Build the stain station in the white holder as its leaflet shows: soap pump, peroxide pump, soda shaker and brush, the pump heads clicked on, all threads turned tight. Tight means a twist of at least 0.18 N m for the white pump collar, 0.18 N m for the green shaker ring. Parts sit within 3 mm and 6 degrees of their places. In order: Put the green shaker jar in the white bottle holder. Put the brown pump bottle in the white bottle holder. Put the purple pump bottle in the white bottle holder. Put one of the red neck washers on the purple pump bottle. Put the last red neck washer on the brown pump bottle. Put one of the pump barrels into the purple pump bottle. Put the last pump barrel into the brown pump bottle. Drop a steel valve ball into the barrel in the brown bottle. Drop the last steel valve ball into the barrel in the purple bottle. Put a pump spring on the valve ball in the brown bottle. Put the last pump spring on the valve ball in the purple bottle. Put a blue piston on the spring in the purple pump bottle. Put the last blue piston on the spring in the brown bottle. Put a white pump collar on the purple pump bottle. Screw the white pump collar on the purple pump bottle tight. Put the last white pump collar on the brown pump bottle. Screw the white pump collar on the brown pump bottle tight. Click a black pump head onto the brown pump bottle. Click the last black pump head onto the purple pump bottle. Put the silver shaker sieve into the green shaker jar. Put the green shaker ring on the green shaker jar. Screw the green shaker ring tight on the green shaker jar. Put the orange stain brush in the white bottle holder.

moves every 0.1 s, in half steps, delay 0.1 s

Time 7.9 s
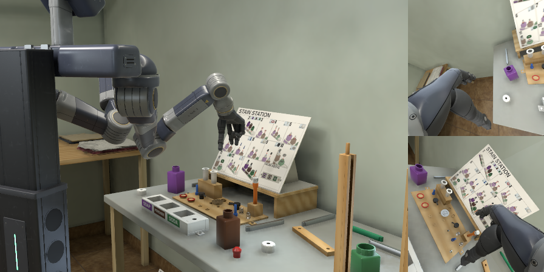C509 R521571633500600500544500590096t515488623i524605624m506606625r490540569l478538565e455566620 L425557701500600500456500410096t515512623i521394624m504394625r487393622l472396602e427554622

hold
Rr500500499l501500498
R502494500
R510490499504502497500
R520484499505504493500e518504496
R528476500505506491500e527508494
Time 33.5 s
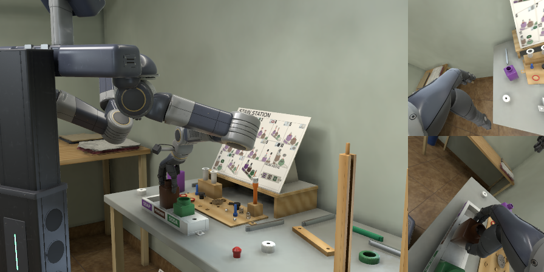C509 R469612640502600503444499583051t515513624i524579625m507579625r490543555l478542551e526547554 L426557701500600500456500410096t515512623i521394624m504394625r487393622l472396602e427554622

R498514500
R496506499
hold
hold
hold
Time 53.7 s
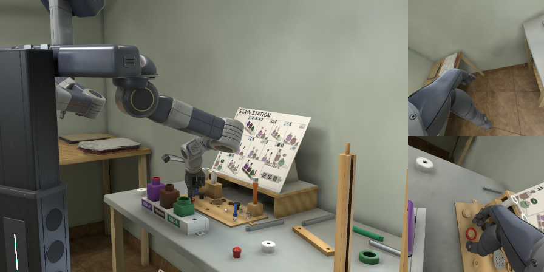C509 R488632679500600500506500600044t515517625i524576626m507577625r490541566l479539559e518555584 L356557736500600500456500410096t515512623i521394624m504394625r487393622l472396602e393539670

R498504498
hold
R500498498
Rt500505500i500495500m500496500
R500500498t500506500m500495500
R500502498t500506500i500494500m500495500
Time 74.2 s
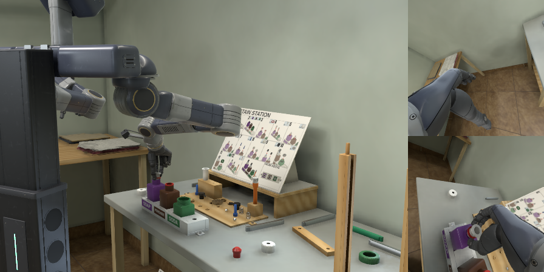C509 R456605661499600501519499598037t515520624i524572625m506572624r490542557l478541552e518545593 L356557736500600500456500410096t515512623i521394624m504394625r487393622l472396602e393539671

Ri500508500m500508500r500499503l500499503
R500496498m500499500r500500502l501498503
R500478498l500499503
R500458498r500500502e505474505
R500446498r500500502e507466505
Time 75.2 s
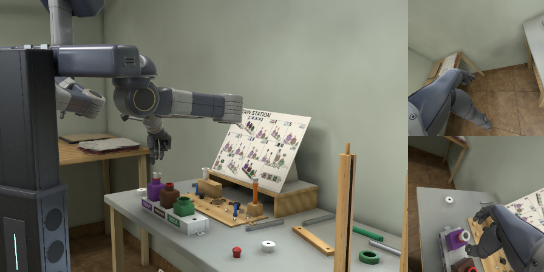C509 R456589661499600501519499598058t515510624i524583625m506584625r490541565l479539560e519536594 L356557736500600500456500410096t515512623i521394624m504394625r487393622l472396602e393539670

hold
hold
R504514499497500506500t500505500i500495500m500496500
R508530503493500511500
R509536505492500513500m500496500
R508534503491500511500t500501500i500499500m500500501
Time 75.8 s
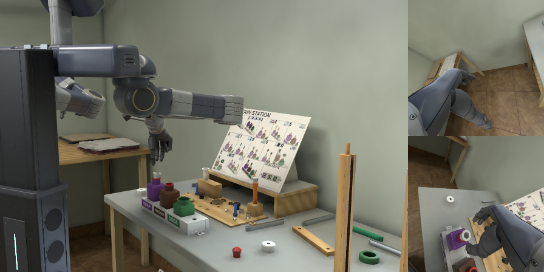C509 R456592662495600499519502598052t515514624i524580625m506581625r490541565l479539560e520537593 L356557736500600500456500410096t515512623i521394624m504394625r487393622l472396602e393539670

R504530499495500507500t501505500i500497500m500498500r500500499l500501499
R497528496t500501500i500499500m500500501r500499501l500501500e498512498
R496528497t500505500i500497500m500497500r500499500l500500499e496510503
R496524497t500499500i500501500r500500501l500500501
R497514496
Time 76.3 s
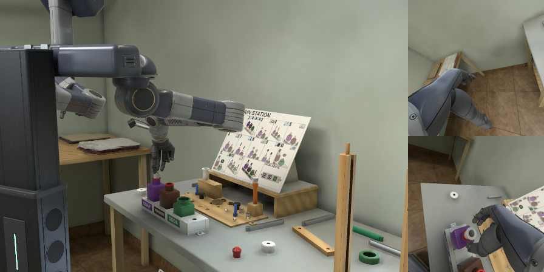C509 R456601662490599494519508598044t515518624i524576625m506579625r490540566l479539559e520542591 L356557736500600500456500410096t515512623i521394624m504394625r487393622l472396602e393539670

hold
R500500498
Rt500499500
Rt500504500i500496500m500496500
Rm500495500
Rt500504500i500495500m500495500
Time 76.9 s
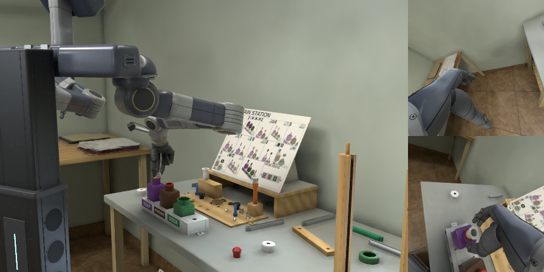C509 R456602662490599494519507598041t515519624i524575625m506575625r490540566l479539560e519543591 L356557736500600500456500410096t515512623i521394624m504394625r487393622l472396602e393539670

Rt500504500i500496500m500495500
Ri500496500m500495500
Rt500504500i500496500m500495500
Rt500504500i500496500m500495500
Rt500504500i500496500m500495500
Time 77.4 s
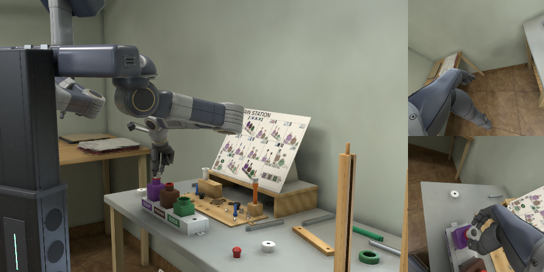C509 R456602662490599494519507598030t515523624i524569625m506568625r490540566l479539560e519543591 L356557736500600500456500410096t515512623i521394624m504394625r487393622l472396602e393539670

Rt500504500i500496500m500495500
Rt500499500i500496500m500500499
Ri500496500m500501499
Rt500502499i499500500m500498499
R502500498t500508499i499499500m500496500r500500499l500500499
Rt501511498i499498499m500494499r500500497l500500497
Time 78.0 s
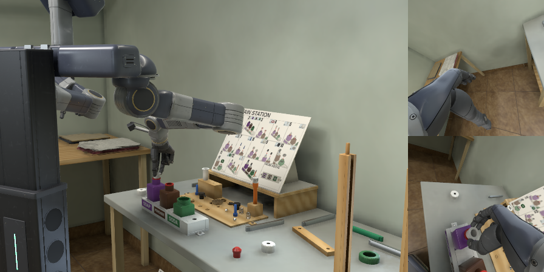C509 R456602662490599494519507598027t515523624i524564625m506566625r490540566l479539560e519543591 L356557736500600500456500410096t515512623i521394624m504394625r487393622l472396602e393539670

Rl501500497
Rt500509498i500496499r500500497
Rr500500497l501501497
Rm500494498
Rt500509498r500500497
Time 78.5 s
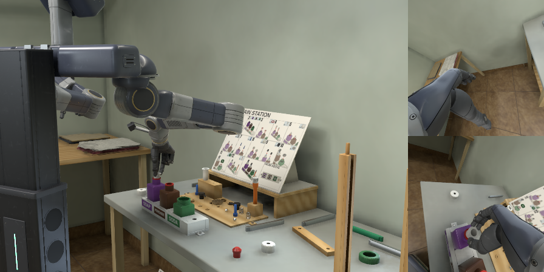C509 R456602662490599494519507598025t515525624i524565625m506565626r490540562l479540556e520543590 L356557736500600500456500410096t515512623i521394624m504394625r487393622l472396602e393539670

Ri499496499r500500497l500500498
Rt500510498l500500498
Rr500501497l500500498
Rl500501498
hold
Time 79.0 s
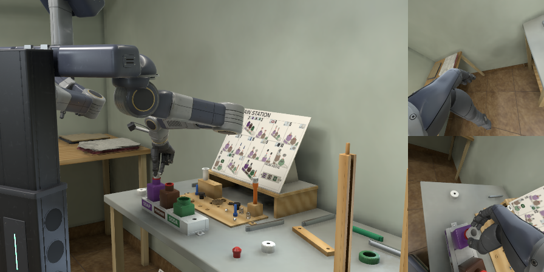C509 R456602662490599494519507598024t515525624i524565625m507565626r491541557l479541552e520543590 L356557736500600500456500410096t515512623i521394624m504394625r487393622l472396602e393539670

Rt501511498r499501499
Ri499495499m499493498l500501499
Rr499501499
R497500496502500498500m500493497r500501499
R495508495509500489500t500512497
R491514491513500480500
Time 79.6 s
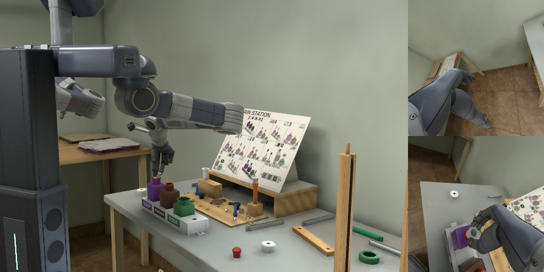C509 R456603662493600497519504598024t516525624i523565625m506564625r490542556l478542551e519543591 L356557736500600500456500410096t515512623i521394624m504394625r487393622l472396602e393539670

R493514493510500485500
R496510497i500495498m500495499r500501500
R500508498
R500508498i500496499
hold
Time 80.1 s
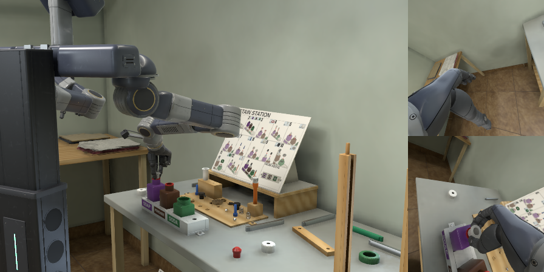C509 R456605662500600502519498598016t515529623i524561624m507560624r490543556l478542551e517545593 L356557736500600500456500410096t515512623i521394624m504394625r487393622l472396602e393539670

hold
R499506496t500506499i500498500m500498500
R499502496t500502500i500499500m500499500
Rt500499500i500501500m500501500
Rt500498500i500502500m500502500
Rt500497500i500504500m500504500
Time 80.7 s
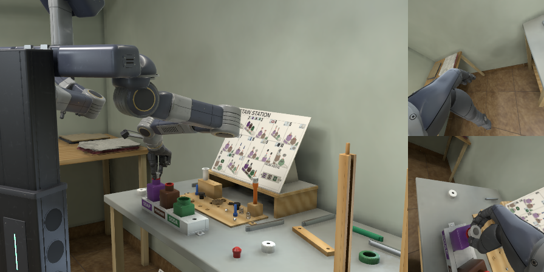C509 R455605661500600502519498598019t515528624i524562625m507561623r490543556l478542551e517545593 L356557736500600500456500410096t515512623i521394624m504394625r487393622l472396602e393539670

Rt500496500i500505500m500505501
Rt500486500i500513500m500518501r500498503l500498504
Rt500484500i500517500m500526501l500499503
Rt500488500m500527501r500498507l501498506
R500496498i500508500m500509501r500500504l500500503
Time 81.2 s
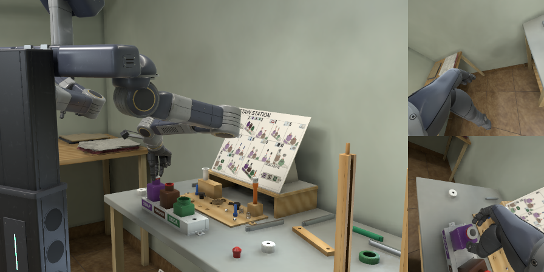C509 R455606661500600502519498598051t515514624i524578625m507582624r490541559l478541554e517546593 L356557736500600500456500410096t515512623i521394624m504394625r487393622l472396602e393539671

R500478498m500498501r500499503l500500503e504482503
R502458498m500494501r500500502l500500502e505472505
R500446498e503470508
R500442498r500500502e505470505
R500446498r500500502l500500501e503472506
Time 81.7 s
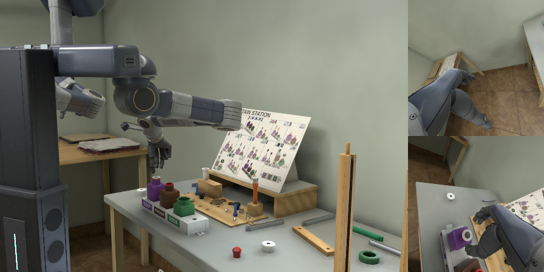C509 R456595661500600502519498598058t515511624i524583625m506584625r490541564l478540558e519539594 L356557736500600500456500410096t515512623i521394624m504394625r487393622l472396602e393539670

R500452498e503476504
R500472498l501499501e501482504
R499490496e502494500
hold
R500500498
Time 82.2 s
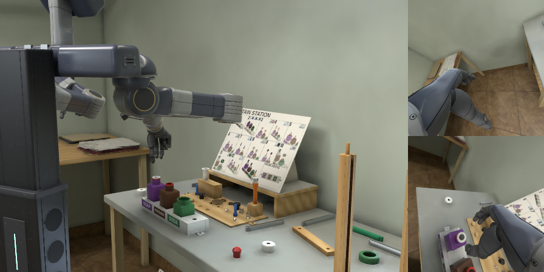C509 R456588661500600502519498598058t515511624i524583625m506584625r490541566l479539559e519535594 L356557736500600500456500410096t515512623i521394624m504394625r487393622l472396602e393539670

R502502502t500505501i500495501m500496500
R516504514t500506501m500495500
R532508528500502500500i500495500m500495500
R551512546500504500500t500502500i500499500m500498500
R565516560500506500500t500507499i499496499m500496499r500500499l500500499e501502496
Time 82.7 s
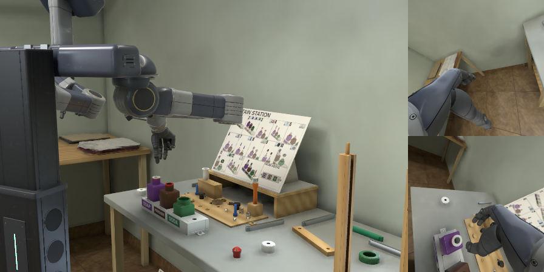C509 R460590666500600501520499598047t515516625i524578626m506579625r490541566l479539559e520536593 L356557736500600500456500410096t515512623i521394624m504394625r487393622l472396602e393539670

R571518565500506500500t500501500i500498500m500499500r500500501l500501500e500498500
R573518565500506500500i500499500m500499500l500500501e497498506
R571518565500506500500i500501500r500500501l500500501e493504511
R571518565502506500500e490508515
R571518565502506500500e485508524
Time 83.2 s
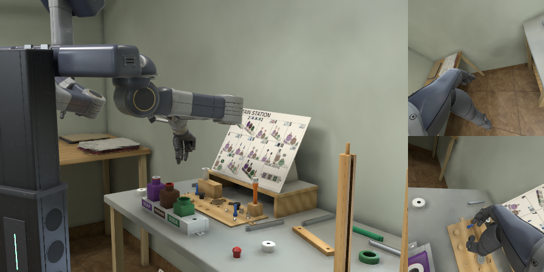C509 R482596687500600500526500597044t515517625i524576625m506577625r490541566l479539560e519537595 L356557736500600500456500410096t515512623i521394624m504394625r487393622l472396602e393539670

R571518565500506500500e482508529
R569518565500506500500e477506535
R565516562502506500500
R553512549
R537510533502504498500
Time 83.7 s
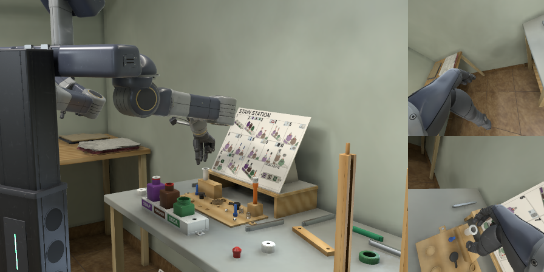C509 R500601704500600500531500595044t515517625i523577625m506577625r490541566l479539560e513539603 L356557736500600500456500410096t515512623i521394624m504394625r487393622l472396602e393539670

R518504516
hold
R499498496500500500500
R499498496
hold
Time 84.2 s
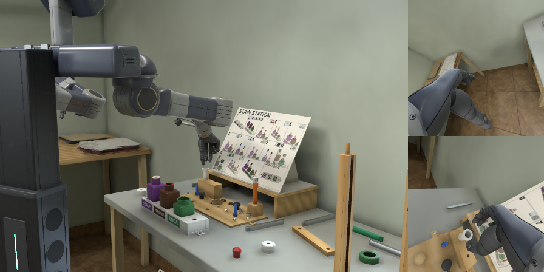C509 R502601706500600500532500595044t515517625i523577625m506577625r490541566l479539560e512539604 L356557736500600500456500410096t515512623i521394624m504394625r487393622l472396602e393539670

R500502498
R498516498
R498528498
R500532498
R499528496
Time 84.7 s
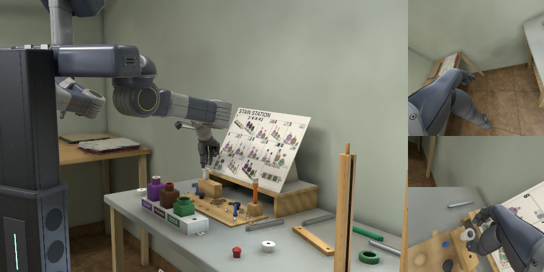C509 R502607706500600500532500595044t515517625i523577625m506577625r490541566l479539560e511542605 L356557736500600500456500410096t515512623i521394624m504394625r487393622l472396602e393539670

R497516496
hold
hold
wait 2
Rt500505500i500496500m500496500
R500500498t500506500i500495500m500495500
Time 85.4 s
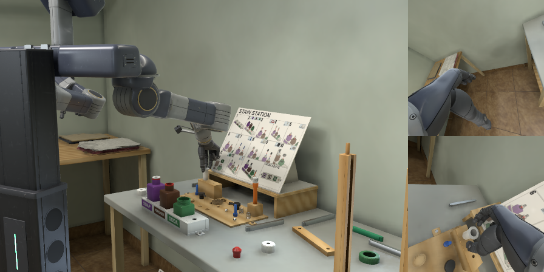C509 R502609706500600500532500595044t515517625i523576625m506577625r490541566l479539560e510543605 L356557736500600500456500410096t515512623i521394624m504394625r487393622l472396602e393539670

Ri500495500m500495500
Rt500505500i500495500m500495500
Rt500505500i500495500m500495500
Rt500505500i500495500m500495500
Rt500506500i500495500m500495500
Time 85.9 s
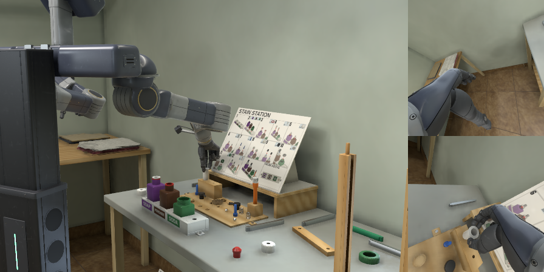C509 R502609706500600500532500595027t515526625i524568625m506568625r490541566l479539560e510543605 L356557736500600500456500410096t515512623i521394624m504394625r487393622l472396602e393539670

Rt500501499i501500500m500495500
Rt500506498i500498499m500499499r500500499l500500499
R500496498t501510497i499497499m500498498r500500497l500500498
R499476496t501513497i499495499m500497498l501500497e504484499
R499454496t500509498i499496499r500500497e508472499
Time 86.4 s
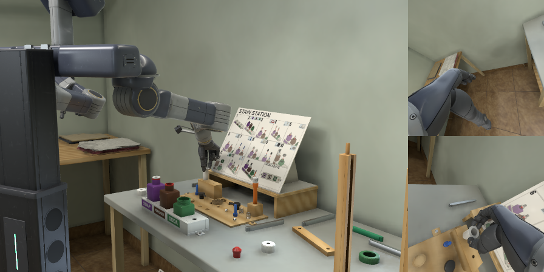C509 R502608706500600500532500595025t515527624i524567625m506568625r490541565l479539559e510543605 L356557736500600500456500410096t515512623i521394624m504394625r487393622l472396602e393539670

R499438496r500500497l501501497e508470501
R497430492e510468497
R488430471498508502500r500500497l500500498e517468488
R477438447497516504500r500500497l500500498e525468472
R466454424497522506500t500509498i499495499m500495499l500500498e528470466
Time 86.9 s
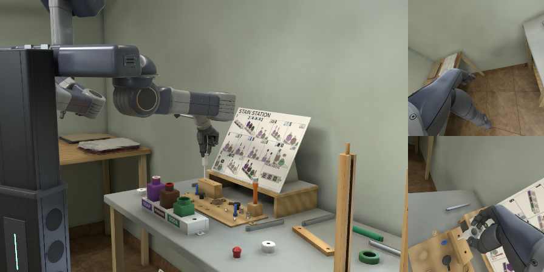C509 R500592702499600499536501593025t515528624i524568625m506568625r491540560l479540555e514535603 L356557736500600500456500410096t515512623i521394624m504394625r487393622l472396602e393539670

R459466409495526507500t501510498i499494499r499501497l500501498
R457472403493528507500t501511497m500494498l500501498
R457476403493530507500e516484472
R455476403491530507500r500501499l500501498e515482474
R455476403491528505500e510484483
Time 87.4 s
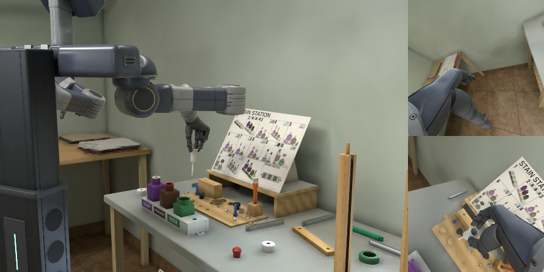C509 R488582675492600496560508580024t515528624i524567625m507567625r490541557l478541552e522528591 L356557736500600500456500410096t515512623i521394624m504394625r487393622l472396602e393539670

R457476403491528505500e504488487
R457478403489530506500r500501499e507490489
R457480403491530505500e501490496
R455490405491528505500e500498500
R466500428491520505500
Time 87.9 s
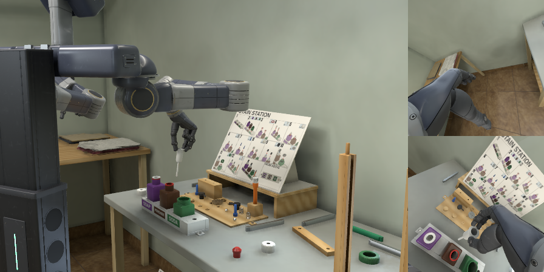C509 R477577649486599491578516560024t515528624i524567625m507567625r490543556l478542551e523525588 L356557736500600500456500410096t515512623i521394624m504394625r487393622l472396602e393539670

R478514455492512503500
R489512477496506503500
hold
hold
hold
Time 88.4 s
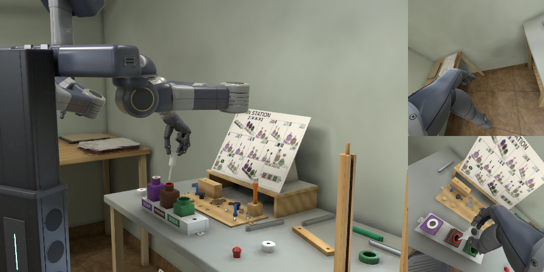C509 R474579643484598489581520555024t515528624i524567625m507567625r490543556l478542551e523526587 L356557736500600500456500410096t515512623i521394624m504394625r487393622l472396602e393539670

R493516493504502497500
R488534489509502495500
R488548489
R490552489e496522503
R493548493e498516502
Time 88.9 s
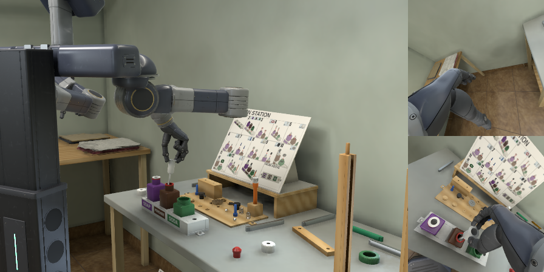C509 R472589642486599493582516555024t515528624i524567625m507567625r490543556l478542551e523531588 L356557736500600500456500410096t515512623i521394624m504394625r487393622l472396602e393539670

R495538495502500500500t500511497
R497528496
R497518496
R498512498
R500508498
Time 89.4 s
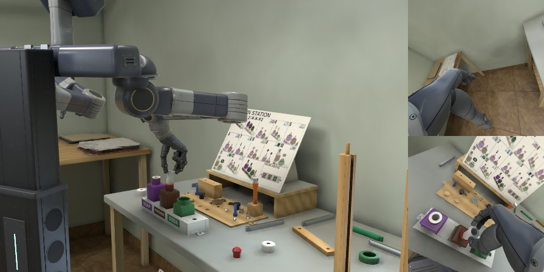C509 R471596641486599494582515555024t515528624i524567625m507567625r490543556l478542551e522534588 L356557736500600500456500410096t515512623i521394624m504394625r487393622l472396602e393539670

R500506498
R497506496502500498500
R496508497503500494500
R495510495507500489500
R493512493510500485500
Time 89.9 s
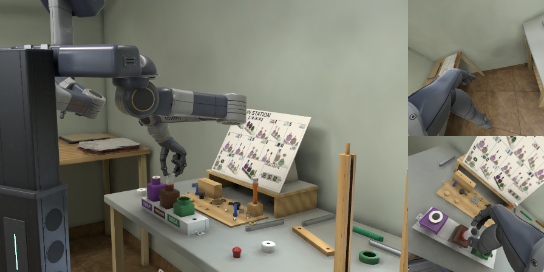C509 R471598641489599496582511556024t515528624i524567625m507567625r490543556l478542551e522536589 L356557736500600500456500410096t515512623i521394624m504394625r487393622l472396602e393539670

R489514491512500482500
R491516491512500484500
R493520493509500489500e485510522
R496522497503500494500e490508515
R498522498e493506509
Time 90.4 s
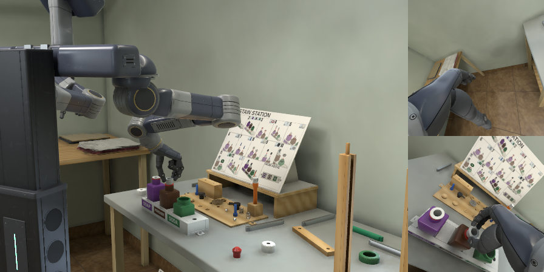C509 R469603640502600505583496556024t515528624i524567625m507567625r490543556l478542551e518538596 L356557736500600500456500410096t515512623i521394624m504394625r487393622l472396602e393539670

R500518498
R500512498
hold
hold
R500500498500498500500t500508499i500496499m499496499
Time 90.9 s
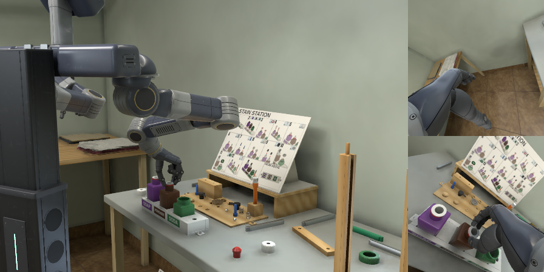C509 R469606640502600505583495556024t515528624i524567625m507567625r490543556l478542551e516540597 L356557736500600500456500410096t515512623i521394624m504394625r487393622l472396602e393539670

Rt500503500i500499500m500498500
Rt500499500i500501500m500501500
R499498496t500498500i500503500m501502500
R499488496500502500500t500497500i500504500m500504500
R500474498t500496500i500504500m500504500
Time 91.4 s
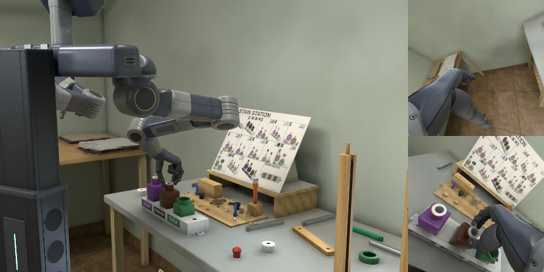C509 R469606640502600505582495557028t515525624i524569626m507569625r490543556l478542551e517539597 L356557736500600500456500410096t515512623i521394624m504394625r487393622l472396602e393539670

R500468498t500493500i500506500m500506500r500500503l500499504
R500472498r500499504l500499503
R500484498r500498507l501498506
Rr500499504l500500503
Rr500500504l500500503
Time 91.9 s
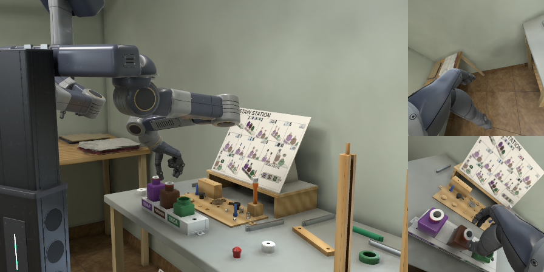C509 R469600640502600505583495556042t514519624i524576626m507575625r490541561l478540555e517538597 L356557736500600500456500410096t515512623i521394624m504394625r487393622l472396602e393539670

Rr500500502l500500502
hold
Rt500496501i499505501m499496498r500499501
Rt501487501i497514501m498483488r500499501
Rt501478500i495524500m499470468r500499501l500499501
Rt500475498i494524497m500474458r500500501
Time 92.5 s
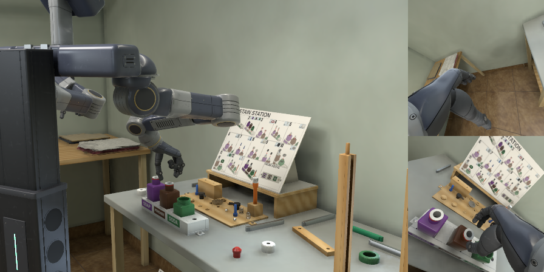C509 R469600640503600505583495556049t515511626i522585627m505564618r490540565l478540558e517538597 L356557736500600500456500410096t515512623i521394624m504394625r487393622l472396602e393539670

Rt500481497i494516496m501486467
Rt500490498i496506498l501500501
Rm501499494
Rm501500495
hold
